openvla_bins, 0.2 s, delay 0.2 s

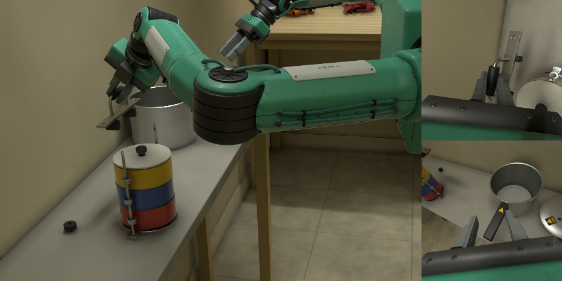R 47 -236 1684, -69 72 6, -30 -35 89, 49. L -207 -102 1361, -48 57 67, 76 65 0, 17. Base. Camera 704, -7 -92 -39

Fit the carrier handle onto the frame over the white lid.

128 128 128 128 128 128 115 132 131 110 128 129 129 3 128 128 128
